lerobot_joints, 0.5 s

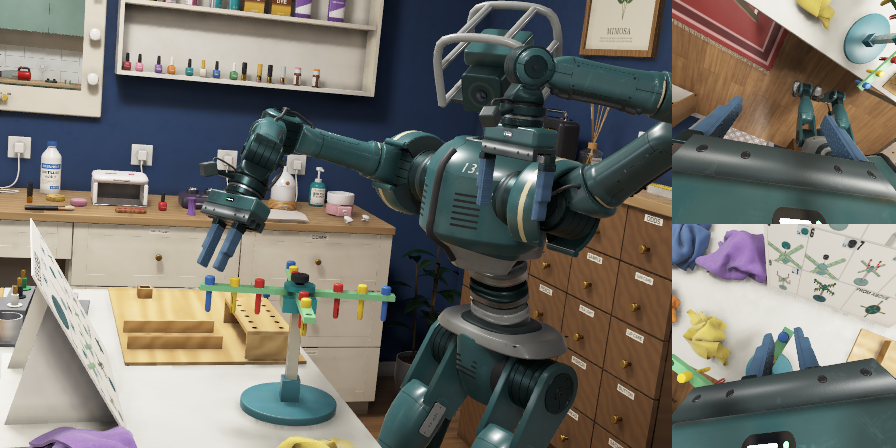R joints 103 17 -101 78 -97 63 -134, 611 -15 254, 47 18 -86, 33 -94 -1, 28. L joints 13 128 13 114 -45 96 -153, 297 349 418, 0 0 -100, 0 -100 0, 110. Torso joints 410. Base. Camera 1264 1336 603, -54 -82 -17, -84 54 10
{"right_j1.pos": 103.4, "right_j2.pos": 16.9, "right_j3.pos": -101.1, "right_j4.pos": 78.3, "right_j5.pos": -96.8, "right_j6.pos": 63.0, "right_j7.pos": -133.6, "right_grip.pos": 26, "left_j1.pos": 12.8, "left_j2.pos": 128.3, "left_j3.pos": 12.7, "left_j4.pos": 114.1, "left_j5.pos": -44.5, "left_j6.pos": 96.0, "left_j7.pos": -153.4, "left_grip.pos": 100, "t1.pos": 410.1, "forward.pos": 0.0, "left.pos": 0.0, "turn_left.pos": 0.0}

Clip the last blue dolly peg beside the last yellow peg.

{"right_j1.pos": 107.8, "right_j2.pos": 28.3, "right_j3.pos": -102.0, "right_j4.pos": 91.9, "right_j5.pos": -90.1, "right_j6.pos": 72.8, "right_j7.pos": -108.4, "right_grip.pos": 28, "left_j1.pos": 12.8, "left_j2.pos": 128.3, "left_j3.pos": 12.8, "left_j4.pos": 114.1, "left_j5.pos": -44.5, "left_j6.pos": 96.0, "left_j7.pos": -153.4, "left_grip.pos": 100, "t1.pos": 409.9, "forward.pos": 0.0, "left.pos": 0.0, "turn_left.pos": 0.0}
